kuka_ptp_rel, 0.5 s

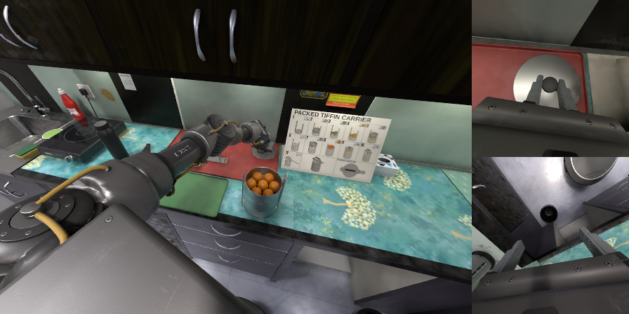R joints -5 132 -6 120 -57 30 128, 355 -523 327, 0 0 -100, 0 100 0, 110. L joints 78 13 -121 34 -29 -7 -47, 817 300 30, 63 10 -77, 16 -99 0, 29. Torso joints 803. Base. Head 33 44. Camera 119 44 663, 61 39 -69, 54 -84 0

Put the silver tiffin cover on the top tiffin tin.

R: PTP_REL {A1 0.17, A2 -0.01, A3 -0.06, A4 0.15, A5 -0.03, A6 -0.03, A7 0.06}
L: PTP_REL {A1 4.65, A2 4.63, A3 1.51, A4 12.85, A5 -3.80, A6 -6.69, A7 3.31}
L: GRIP(18.1)
